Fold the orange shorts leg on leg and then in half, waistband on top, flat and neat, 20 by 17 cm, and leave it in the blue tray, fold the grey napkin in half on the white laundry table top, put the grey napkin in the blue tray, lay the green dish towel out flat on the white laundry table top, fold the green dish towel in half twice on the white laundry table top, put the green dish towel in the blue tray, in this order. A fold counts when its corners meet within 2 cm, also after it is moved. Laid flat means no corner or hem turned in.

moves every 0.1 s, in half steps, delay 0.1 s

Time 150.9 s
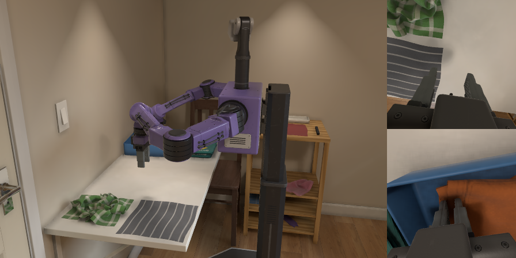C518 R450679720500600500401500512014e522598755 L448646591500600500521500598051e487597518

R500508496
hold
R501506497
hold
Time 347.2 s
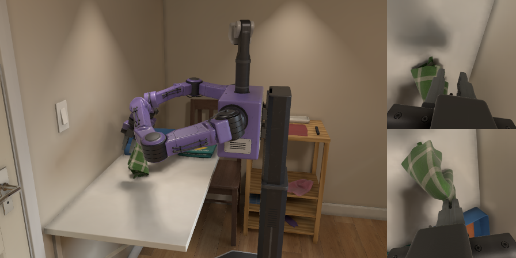C518 R432645665467594508408466519004e501590728 L424645629467594508408466520026e466609545

hold
hold
hold
hold
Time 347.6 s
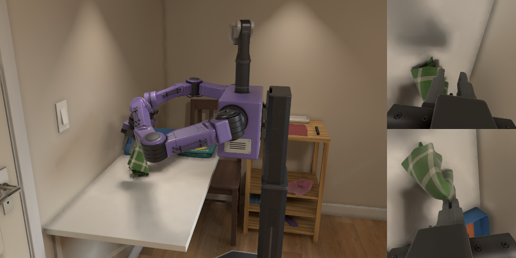C518 R432645665467594508408466519004e501590728 L424645629467594508408466520026e466609546

hold
hold
hold
hold
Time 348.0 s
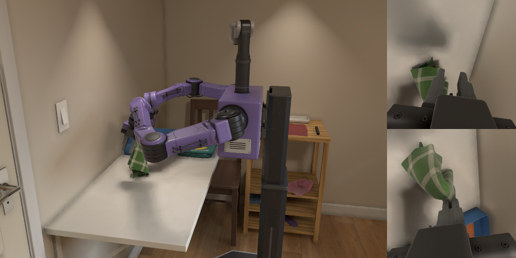C518 R432645665467594508408466519004e501590728 L424645629467594508408466520026e466609546

hold
hold
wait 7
R502480499500496496500 L504502500512500489503
R502460499500492491500 L510506502523500479505
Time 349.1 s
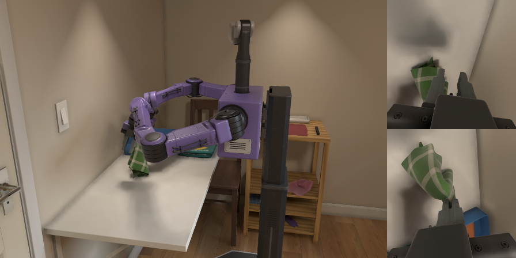C518 R432645665467594508408466519004e501590728 L424645629467594508408466520026e466609546

R500444500500488487500 L512508501533502472500
R499444498501486486500e496476488 L513508500535502468500
R499456498501480486500e494488489 L512508501537502467500
R499472498502472487500e496496493 L512506501534502466505
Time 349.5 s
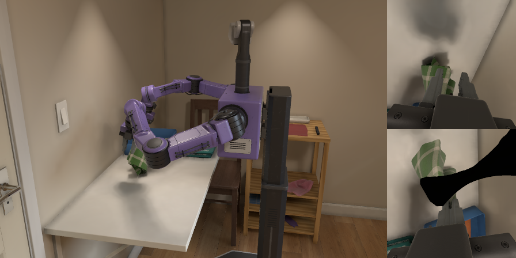C518 R432637665472596506405472514004e500586727 L426646629481595523404477516031e468614542

R500484500502466487500e495506494 L512506501535502468500
R500490500503464489500 L513506502535502468500
R500490500503464489500 L512504501535500468500e520524478
R499490498502464490500 L512504501534500466505e516510476
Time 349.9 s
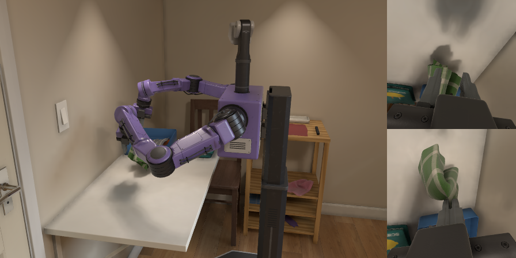C518 R432633665479598503402479496004e500586725 L428647629499591542401493514036e472621538

R502488499502462490500 L511502499534500466500e513500473
R500488500502462490500 L512502501537502467500e513502477
R500488500503462489500 L512500501537502467500e514506479
R500488500502464487500 L513500500537502467504e513512486
